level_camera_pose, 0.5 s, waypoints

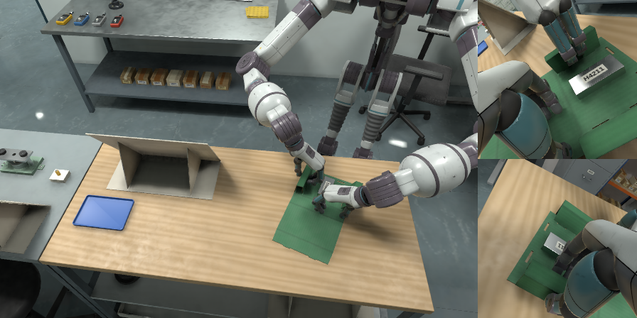R 227 999 772, -10 99 5, 88 11 -45, 26, tips 22 36 153, 30 82 154, 6 83 154. L 308 1019 627, 0 100 0, 89 0 -46, 49, tips 21 -23 153, 30 -92 155, 6 -93 154. Base. Camera 1042, -2 76 65, 100 3 0
R557750443490599505588511455026t500500500i500500500m500500500 L577755407500600500589500454049t500500500i500500500m500500500 B500500500

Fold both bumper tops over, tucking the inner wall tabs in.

R556751443490599505588511455027t500499500i500500499 L577757407500600500589500454055t502504500i500496501
